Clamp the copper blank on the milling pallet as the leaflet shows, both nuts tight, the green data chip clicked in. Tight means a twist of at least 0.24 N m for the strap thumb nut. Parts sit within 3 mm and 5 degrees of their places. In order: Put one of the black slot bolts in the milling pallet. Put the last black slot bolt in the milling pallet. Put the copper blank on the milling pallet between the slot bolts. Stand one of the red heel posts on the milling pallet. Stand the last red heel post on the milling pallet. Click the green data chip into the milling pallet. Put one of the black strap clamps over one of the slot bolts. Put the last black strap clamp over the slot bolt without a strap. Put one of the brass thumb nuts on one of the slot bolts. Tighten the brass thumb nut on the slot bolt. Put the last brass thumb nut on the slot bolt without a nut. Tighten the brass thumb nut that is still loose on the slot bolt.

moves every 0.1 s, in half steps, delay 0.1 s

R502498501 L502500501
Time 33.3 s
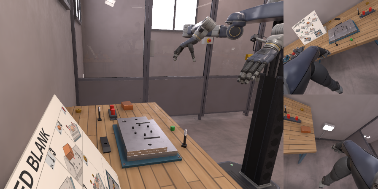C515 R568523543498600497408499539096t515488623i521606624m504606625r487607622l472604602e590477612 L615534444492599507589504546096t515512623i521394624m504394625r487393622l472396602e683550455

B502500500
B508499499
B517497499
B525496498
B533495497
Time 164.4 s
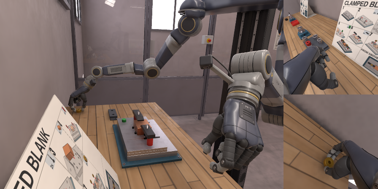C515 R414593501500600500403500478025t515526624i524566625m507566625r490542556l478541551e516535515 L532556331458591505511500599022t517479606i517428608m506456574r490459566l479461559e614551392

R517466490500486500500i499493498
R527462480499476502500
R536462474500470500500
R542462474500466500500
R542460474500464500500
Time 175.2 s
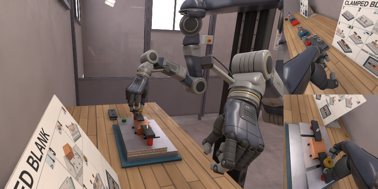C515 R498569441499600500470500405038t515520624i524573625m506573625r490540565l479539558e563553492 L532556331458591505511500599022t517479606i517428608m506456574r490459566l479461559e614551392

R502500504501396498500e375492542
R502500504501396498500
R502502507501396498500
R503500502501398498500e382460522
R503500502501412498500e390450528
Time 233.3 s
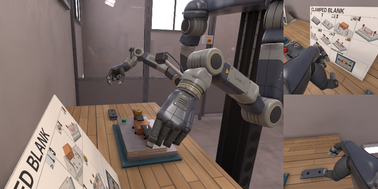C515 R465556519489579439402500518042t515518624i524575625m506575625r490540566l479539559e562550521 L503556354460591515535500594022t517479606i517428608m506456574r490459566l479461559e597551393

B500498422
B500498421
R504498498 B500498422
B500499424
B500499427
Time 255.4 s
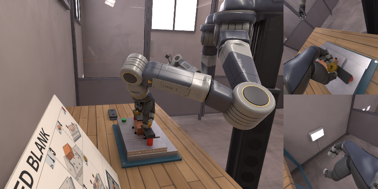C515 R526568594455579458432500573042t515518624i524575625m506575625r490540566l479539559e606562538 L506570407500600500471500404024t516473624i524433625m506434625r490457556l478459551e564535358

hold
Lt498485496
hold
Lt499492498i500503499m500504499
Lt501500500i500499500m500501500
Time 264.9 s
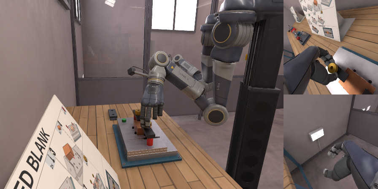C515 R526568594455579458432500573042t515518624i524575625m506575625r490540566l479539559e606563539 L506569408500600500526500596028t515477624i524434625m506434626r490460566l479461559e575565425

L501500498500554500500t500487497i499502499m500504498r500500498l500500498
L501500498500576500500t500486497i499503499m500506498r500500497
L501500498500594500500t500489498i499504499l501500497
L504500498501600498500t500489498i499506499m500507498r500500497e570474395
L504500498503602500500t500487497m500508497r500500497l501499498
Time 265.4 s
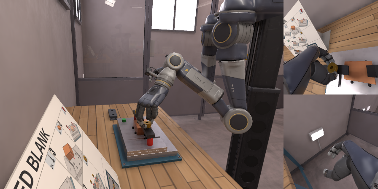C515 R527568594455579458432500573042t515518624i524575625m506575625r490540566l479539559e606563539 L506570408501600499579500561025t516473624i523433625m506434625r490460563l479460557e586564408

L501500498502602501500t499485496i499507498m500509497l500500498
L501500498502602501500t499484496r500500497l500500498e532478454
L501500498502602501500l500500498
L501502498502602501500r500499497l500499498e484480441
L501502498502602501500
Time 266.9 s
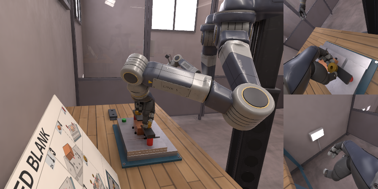C515 R526568594455579458432500573042t515518624i524575625m506575625r490540566l479539559e606562538 L506570408500600500471500404024t515473624i523434625m506434626r490458556l478458551e564536359

hold
hold
Lt500488497i500505499m500507498r500499500
L502498501500498500500t500496499i500502499m500502499
L502498501500496500500t500501500i500499500m500499500r500501500
L501500498500490500500t500502500i499498500m500498500r500501500
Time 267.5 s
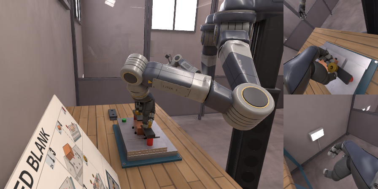C515 R526568594455579458432500573042t515518624i524575625m506575625r490540566l479539559e606562538 L506570408500600500471500404025t515474624i524434625m506434626r490457556l478458551e564536359

L503500500500470500500t500503500i499497500m500497500
L503500500500446500500t500504500i500496500m500496500
L503498500500422500500t500504500i500495500m500495500r500500503l500501503
L503498500500406500500r500501504e586550548
L502498501499398502500r500501507l501502506
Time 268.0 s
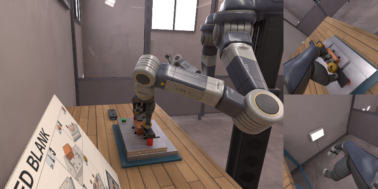C515 R526568594455579458432500573042t515518624i524575625m506575625r490540566l479539559e606562538 L506570407501600500510500401035t515478624i523429625m506428626r490458557l478459551e575541362

L502500501499398502500l501501503
L502500501500398500500r500501504e564550592
L502500501500398500500r500500502l500500502
L501498498498396499500r500500502
L501496498498396499500e519520561
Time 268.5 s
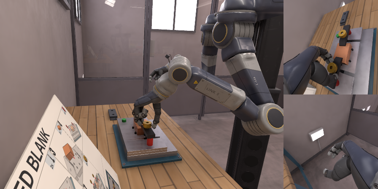C515 R526568594455579458432500573042t515518624i524575625m506575625r490540566l479539559e606562539 L506570408500600500592500461038t515480624i523427625m506426626r490460565l479461557e596557390

L501498498500398500500l500500502
L502500497500398500500
L501500496498396499500
L502500497498396499500
L503502500498396499500
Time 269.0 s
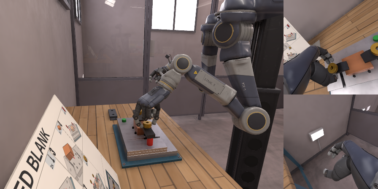C515 R527568594455579458432500573042t515518624i524575625m506575625r490540566l479539559e606562538 L506569408500600501589500546038t515480624i523427625m506426626r490460566l478461559e592562401

L503502500498400499500
L504502501500414497500
L504504501499434494500e450498585
L504504498498462496500
hold
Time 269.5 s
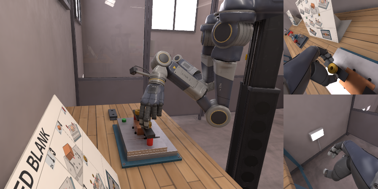C515 R526568594455579458432500573042t515518624i524575625m506575625r490540566l479539559e606562538 L506569408499600500521500598038t515480624i523427625m506426626r490460566l478461559e574564427

hold
hold
hold
hold
hold
L501502498
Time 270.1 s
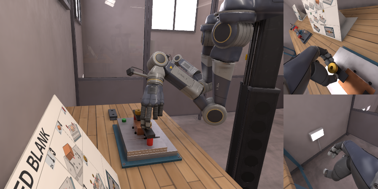C515 R526568594455579458432500573042t515518624i524575625m506575625r490540566l479539559e606562538 L506570408500600499519501598038t515480624i523427625m506426626r490460566l478461559e574564427

hold
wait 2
Lt500495500i500504500m500506499
L501500498502502501500
Lm500506500
L501500498500504500500t500496500i500504500m500505500
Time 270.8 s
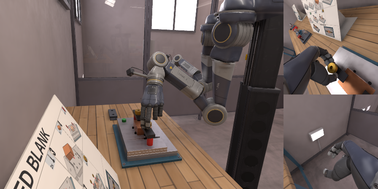C515 R526568594455579458432500573042t515518624i524575625m506575625r490540566l479539559e606562538 L506570408500600500520500598030t515476624i523430625m506431625r490460566l478461559e574565427

L501498498500508500500t500499500m500505500
L501498498500516500500t500501500i500504500m500499500
L502500497500534500500i500504501
L502500497500554500500
L502500497500576500500t500495499i500500499m500504499
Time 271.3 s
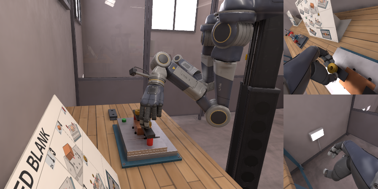C515 R526568594455579458432500573042t515518624i524575625m506575625r490540566l479539559e606562538 L506570408500600500534500594029t516477625i523434626m506432626r490460566l478461559e577565422

L501500498501594498500t500488498i500502498m500507498r500500498l501500498
L504500498501600498500t500483496i499505498m500509497r500500497e569474399
L503500500502602501500t500483495i499507498m500508497l501500497
L501500498502602501500i499508498m500509497r500500497
L501500498502602501500t499484496r500500497l500500498e530478455
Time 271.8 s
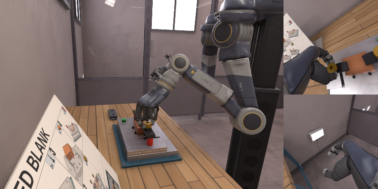C515 R527568594455579458432500573042t515518624i524575625m506575625r490540566l479539559e606562538 L506570408501600499593499536024t517473624i523434625m506434625r490460563l479461557e593560398

L501500498502602501500l500500498
L502500497502602501500r500500497l500499498e483482443
L502500497503602500500
L501500496503602500500r499499497l500499498
L500500497502602501500
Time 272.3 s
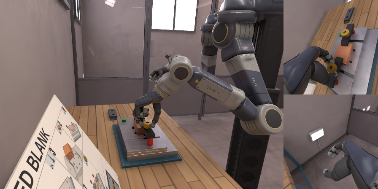C515 R526568594455579458432500573042t515518624i524575625m506575625r490540566l479539559e606562539 L506570408501600499577499436024t516473624i524435625m506434625r491460559l479460554e590552377

L500500497502602501500
L501500498500602500500r500499499l500499498
L501498498500598500500
L501498498500584500500
L501500498502564501500r500499499e436472485
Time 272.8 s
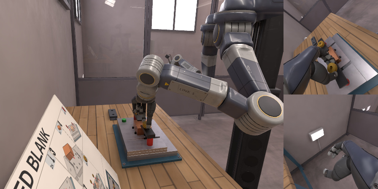C515 R526568594455579458432500573042t515518624i524575625m506575625r490540566l479539559e606562539 L506570408500600499501499400024t516473624i524435625m506434625r490458557l478458551e572540361

L501498498500536500500
L503498500500512500500
hold
hold
hold
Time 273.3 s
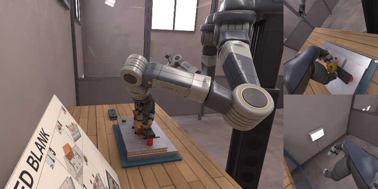C515 R526568594455579458432500573042t515518624i524575625m506575625r490540566l479539559e606562538 L506570408500600500471500404024t516473624i524435625m506434625r490458556l478458551e564537359

hold
hold
L503498500
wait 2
Lt499492498i499504499m500505498
Lt501500500i500501500m500501500
L503498500500496500500t500501500i500498500m500498500
L503498500500490500500t500502500i500497500m500497500
L503498500500470500500t500503500i500496500m500496500
L502498501500446500500t499505500i500495500m500495500r500501502l500501501
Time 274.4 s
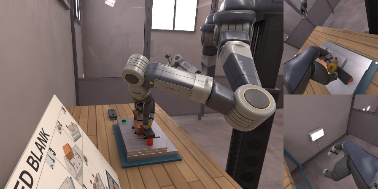C515 R526568594455579458432500573042t515518624i524575625m506575625r490540566l479539559e606562538 L506570407500600500482500402031t516476625i524432625m506430625r490458556l478458551e567538360

L502498501500422500500t499504500i500496500r500503503l501503503
L503500500500406500500t499502500i500497500r500502506l500501504e585550550
L503500500500400500500l500501503
L502498501498398499500r500500503l500499504
L502498501498396499500r500500502l501501504e564550592
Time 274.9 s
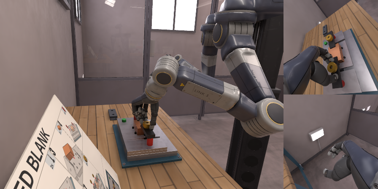C515 R527568594455579458432500573042t515518624i524575625m506575625r490540566l479539559e606562538 L506570407501600500555500417038t515480625i524427625m506427626r490460562l478460555e585548370

L502498501499396502500r500500502l501501504
L500498500499398502500r500500502
L501498498498398499500r500500502e521520560
L502498497498396499500r500500502
L502500497500396500500
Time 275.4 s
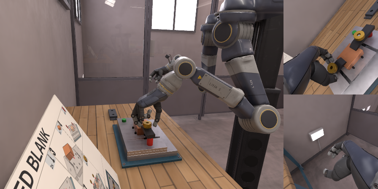C515 R526568594455579458432500573042t515518624i524575625m506575625r490540566l479539559e606562538 L506570408501600500600499499038t515480625i524427625m506427626r490460565l479461559e597558393

L500500497500396500500
L501500498498396499500
L503502500497398498500
L503504500498400496500
L504504501500414497500
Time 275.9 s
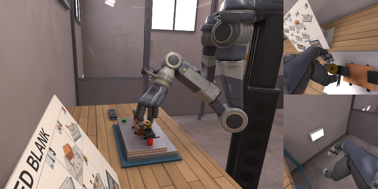C515 R526568594455579458432500573042t515518624i524575625m506575625r490540566l479539559e606562538 L505569407499600501548500588038t515480625i524427625m506427626r490460566l479461559e580565417

L506502499500434497500e455498578
L506502499500464497500
L504502501500488497500
hold
hold
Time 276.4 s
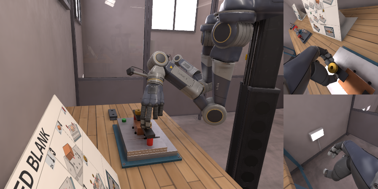C515 R526568594455579458432500573042t515518624i524575625m506575625r490540566l479539559e606562538 L506570408500600500518500598038t515480625i524427625m506427626r490460566l479461559e574564427

L501502498
hold
Lt500494500i500505500m500506500
hold
L501500498500502500500i500505500m500506500
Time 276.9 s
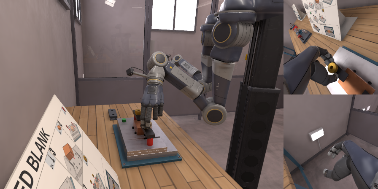C515 R526568594455579458432500573042t515518624i524575625m506575625r490540566l479539559e606562538 L506570408500600500519500598033t515477625i524430625m506430626r490460566l479461559e574564427

L501500498500504500500t500495500i500505500m500506500
L501500498500508500500t499500500i500505500m500506500
L501500498500512500500t500498499i500501500m500502499
L502500497502524501500t500491498i499502499m500503498r500499499l500500499
L503500500502542501500t501483496i499504498m500505497r500500497l500500498
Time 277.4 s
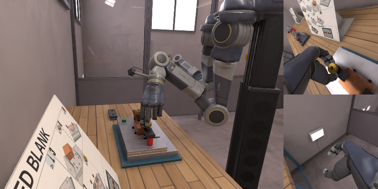C515 R526568594455579458432500573042t515518624i524575625m506575625r490540566l479539559e606562538 L506570408500600500527500596027t516476625i524434626m506434626r490460566l479461559e575565426

L502500497500566500500t501481495i499507498m499508497l501500497
L502500497500586500500i499508498r500500497
L502500497500598500500i499509498m500509497r500500497l501499497
L501500498502602501500t500484496r500500497e569472409
L501500498502602501500r500500497l500500498
